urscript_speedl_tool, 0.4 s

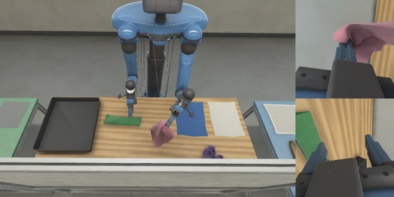R -120 1100 563, -1 71 -71, -1 -71 -71, 84. L 129 891 388, -58 34 -74, 5 92 39, 2. Base. Camera 1278, 1 84 54, 100 -1 0

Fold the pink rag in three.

speedl(in_tool([0.000, 0.000, 0.000, 0.00, 0.00, 0.00]), a=5) # right
rq_move(27) # right
speedl(in_tool([0.044, -0.066, -0.034, 0.16, 0.26, 0.47]), a=5) # left
rq_move(251) # left
set_base([0.000, 0.000, 0.000])
